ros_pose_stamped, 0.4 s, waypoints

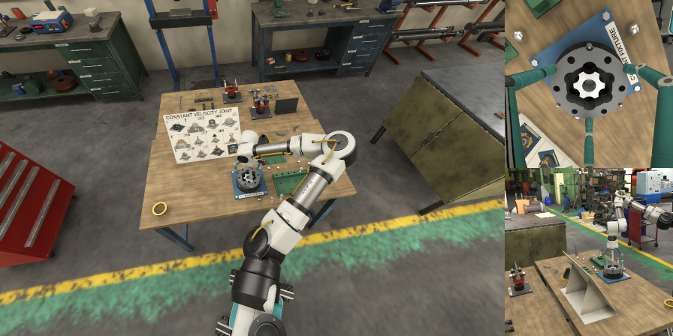R 200 -611 74, 1 1 -100, 59 81 2, 113, tips 0 -62 199, 54 32 200, -55 32 200. Base. Head -76 56. Camera 47 -84 986, 13 -54 -83, -97 -24 0
pose: {position: {x: 0.1999, y: -0.6109, z: 0.0738}, orientation: {x: 0.309, y: 0.951, z: 0.007, w: 0.003}}
gripper: {position: 0.1127}
thumb: {thumb_x: 0.0000, thumb_y: -0.0617, thumb_z: 0.1993}
index: {index_x: 0.0542, index_y: 0.0323, index_z: 0.2004}
middle: {middle_x: -0.0546, middle_y: 0.0321, middle_z: 0.2003}
base: {forward: 0.0000, left: 0.0000, turn_left: 0.000}
head: {pan: -1.325, tilt: 0.977}

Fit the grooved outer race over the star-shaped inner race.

pose: {position: {x: 0.1993, y: -0.6103, z: 0.0666}, orientation: {x: 0.309, y: 0.951, z: 0.007, w: 0.004}}
gripper: {position: 0.0973}
thumb: {thumb_x: 0.0000, thumb_y: -0.0367, thumb_z: 0.1983}
index: {index_x: 0.0203, index_y: 0.0112, index_z: 0.1964}
middle: {middle_x: -0.0196, middle_y: 0.0111, middle_z: 0.1963}
